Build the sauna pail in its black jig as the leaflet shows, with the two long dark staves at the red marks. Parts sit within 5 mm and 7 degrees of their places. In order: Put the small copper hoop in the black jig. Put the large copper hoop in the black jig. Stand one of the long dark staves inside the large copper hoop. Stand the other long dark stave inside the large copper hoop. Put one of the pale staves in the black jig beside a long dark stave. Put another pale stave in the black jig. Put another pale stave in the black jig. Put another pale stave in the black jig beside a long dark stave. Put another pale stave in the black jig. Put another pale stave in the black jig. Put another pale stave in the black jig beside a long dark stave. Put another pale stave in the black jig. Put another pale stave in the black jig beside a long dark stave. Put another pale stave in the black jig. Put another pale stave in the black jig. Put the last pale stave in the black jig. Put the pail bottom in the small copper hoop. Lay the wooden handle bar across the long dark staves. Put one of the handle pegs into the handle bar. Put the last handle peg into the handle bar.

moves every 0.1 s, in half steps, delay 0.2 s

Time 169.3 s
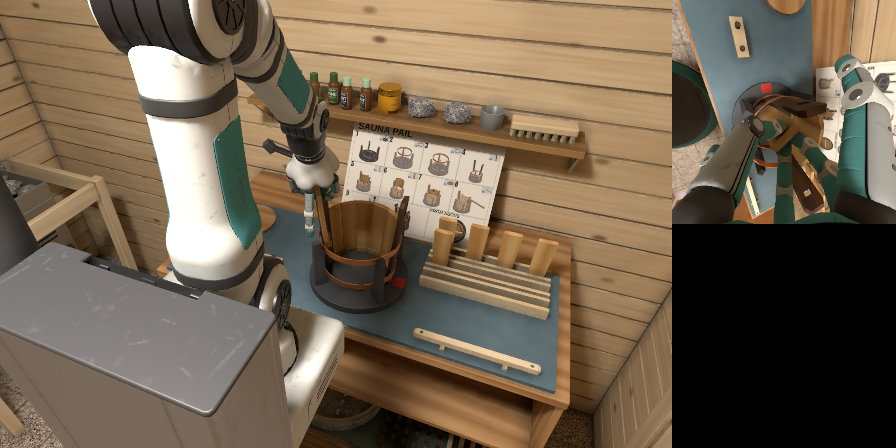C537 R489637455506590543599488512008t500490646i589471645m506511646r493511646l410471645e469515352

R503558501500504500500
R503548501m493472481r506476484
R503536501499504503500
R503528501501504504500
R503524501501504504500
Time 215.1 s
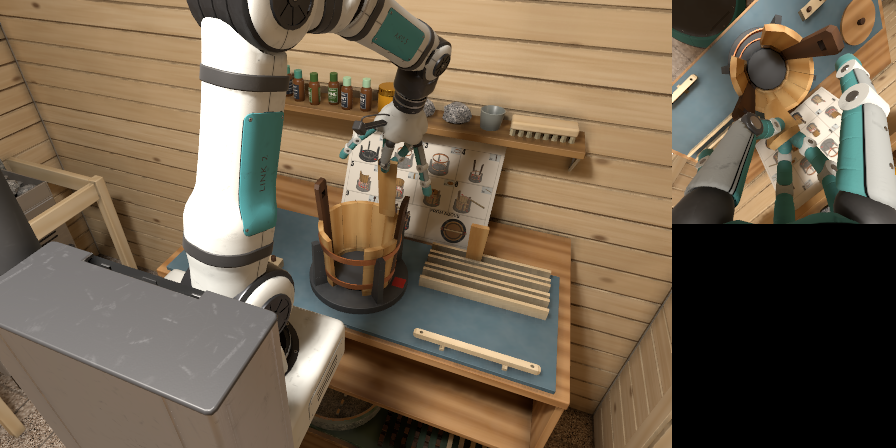C537 R520617453483596522545488588007t500488646i589471645m506510645r494509647l400468640e477517362

R424502431495504503500
R445502450
R467502469497502502500i499500500m488479484
R485502486
R497500495
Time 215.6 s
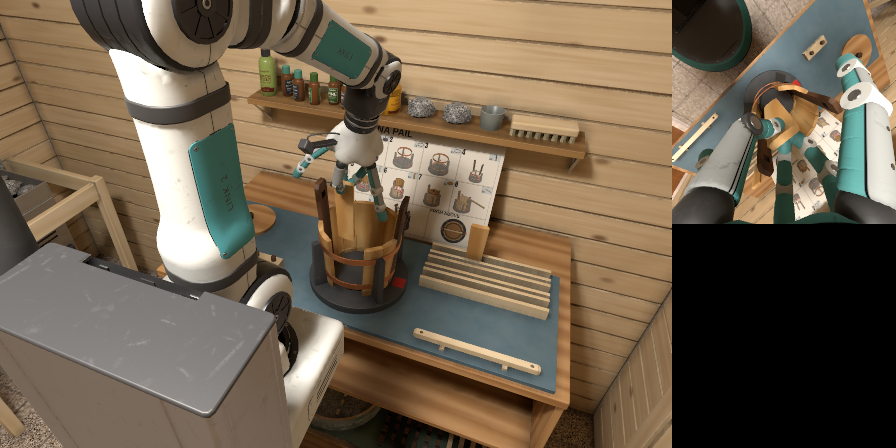C537 R502618437482596521548490587007t500488646i590471645m506510645r494509647l400468640e466515346

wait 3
Rm489479484r512474479
hold
R504498499
hold
R502500499
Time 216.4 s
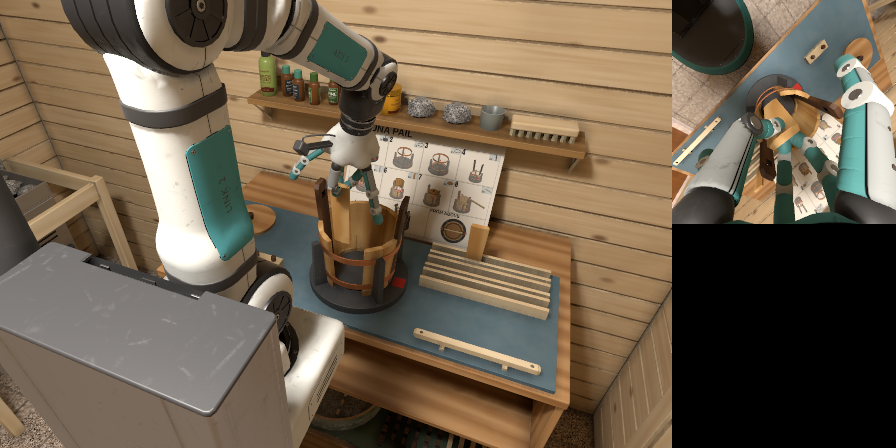C537 R501618437482596520548491587007t500488646i589471645m506510645r494509647l400468640e465516345

hold
hold
R500514500503500501500
R500530500503502501500
R500544500502504499500
R498552501503502498500
